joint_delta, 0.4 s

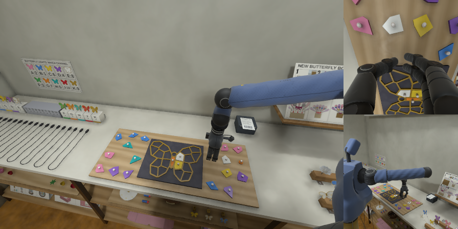R joints 98 63 -119 121 -70 -8 -2, 588 -399 73, 0 0 -100, -85 53 0, 12, tips 0 -18 176, 15 17 178, -15 16 178. Torso joints 777. Head -17 38. Camera 138 -34 784, 75 -23 -62, -29 -96 0

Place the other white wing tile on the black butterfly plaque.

R514575489489490503274499t500500500i500500500m500500500
